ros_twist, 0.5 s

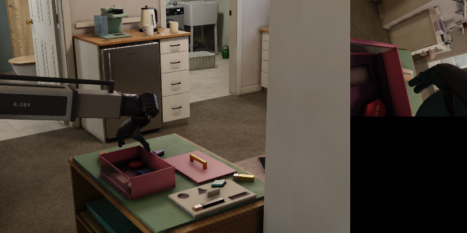R 643 -62 914, 41 16 -90, -32 95 2, 93, tips 15 -10 122, 23 103 119, 6 102 123, -9 31 79, -18 32 70. Base. Camera -358 -1411 1554, 63 71 -30, 74 -67 -3

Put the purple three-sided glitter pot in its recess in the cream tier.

twist: {linear: {x: 0.009, y: 0.003, z: 0.021}, angular: {x: -0.01, y: 0.03, z: -0.14}}
gripper: {position: 0.074}
thumb: {thumb_x: 0.000, thumb_y: 0.026, thumb_z: 0.000}
index: {index_x: 0.000, index_y: -0.026, index_z: 0.007}
middle: {middle_x: 0.000, middle_y: -0.034, middle_z: 0.001}
ring: {ring_x: 0.000, ring_y: 0.000, ring_z: 0.000}
little: {little_x: 0.000, little_y: 0.000, little_z: 0.000}
cmd_vel: {linear: {x: 0.000, y: 0.000}, angular: {z: 0.000}}
